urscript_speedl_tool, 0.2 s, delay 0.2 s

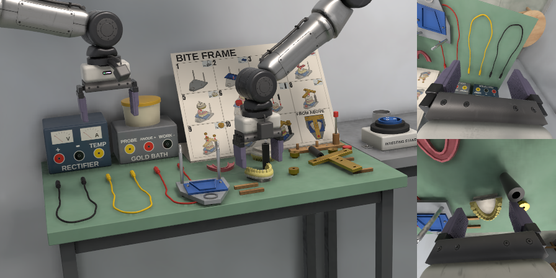R 90 439 1422, 0 100 0, 92 0 39, 82. L -226 284 1312, 0 100 0, -95 0 -30, 94. Base. Camera 1337, -2 26 96, 100 6 0

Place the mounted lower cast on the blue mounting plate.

speedl(in_tool([0.001, 0.000, 0.050, 0.00, 0.00, 0.00]), a=5) # right
rq_move(33) # right
speedl(in_tool([0.000, 0.000, 0.000, 0.00, 0.00, 0.00]), a=5) # left
rq_move(0) # left
set_base([0.000, 0.000, 0.00])
